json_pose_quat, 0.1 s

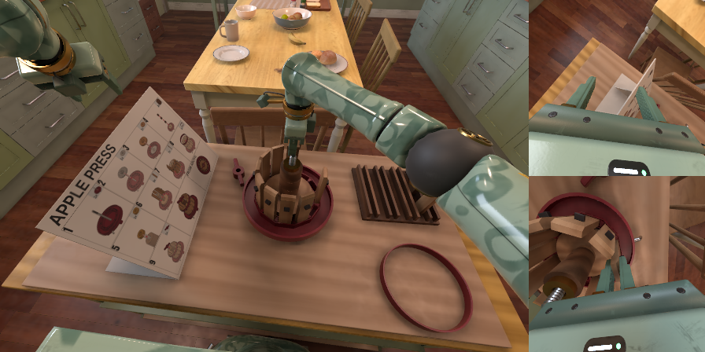R 600 -16 167, 1 -1 -100, 100 -3 1, 11. L 557 424 334, 52 24 -82, 43 -90 1, 72. Base. Head 7 52. Camera 162 9 596, 62 7 -78, 12 -99 0
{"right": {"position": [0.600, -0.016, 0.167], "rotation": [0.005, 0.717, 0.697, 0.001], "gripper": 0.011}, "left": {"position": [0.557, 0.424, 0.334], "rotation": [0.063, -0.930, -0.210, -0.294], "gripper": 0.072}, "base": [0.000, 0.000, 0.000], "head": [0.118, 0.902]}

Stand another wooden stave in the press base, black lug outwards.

{"right": {"rotation": [0.004, 0.717, 0.697, 0.000], "gripper": 0.025}}
